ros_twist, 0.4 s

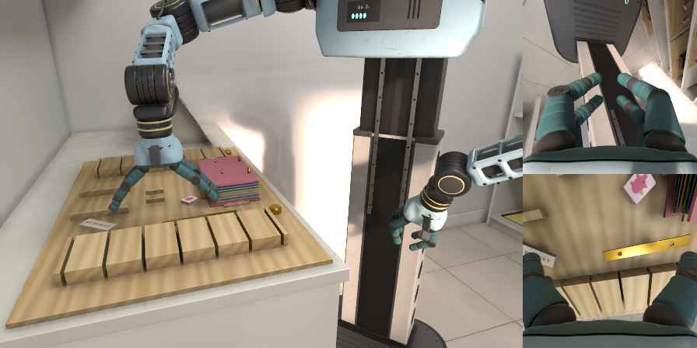R 462 -287 853, -2 2 -100, -65 76 2, 112, tips 19 -92 115, 19 92 115, -19 92 114, -19 -90 116. L 74 86 697, -31 -35 -88, 22 -93 29, 19, tips 19 18 131, 19 -18 131, -19 -18 131, -19 18 131. Base. Camera 894 213 1140, -79 -51 -34, -54 84 -2

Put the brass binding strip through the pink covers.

right_twist: {linear: {x: 0.004, y: 0.041, z: -0.002}, angular: {x: 0.08, y: 0.00, z: -0.48}}
right_gripper: {position: 0.112}
right_thumb: {thumb_x: 0.000, thumb_y: 0.000, thumb_z: 0.000}
right_index: {index_x: 0.000, index_y: 0.000, index_z: 0.000}
right_middle: {middle_x: 0.000, middle_y: 0.000, middle_z: 0.000}
right_ring: {ring_x: 0.000, ring_y: 0.000, ring_z: 0.000}
left_twist: {linear: {x: 0.000, y: 0.000, z: 0.000}, angular: {x: 0.00, y: 0.00, z: 0.00}}
left_gripper: {position: 0.020}
left_thumb: {thumb_x: 0.000, thumb_y: 0.000, thumb_z: 0.000}
left_index: {index_x: 0.000, index_y: 0.000, index_z: 0.000}
left_middle: {middle_x: 0.000, middle_y: 0.000, middle_z: 0.000}
left_ring: {ring_x: 0.000, ring_y: 0.000, ring_z: 0.000}
cmd_vel: {linear: {x: 0.000, y: 0.000}, angular: {z: 0.000}}
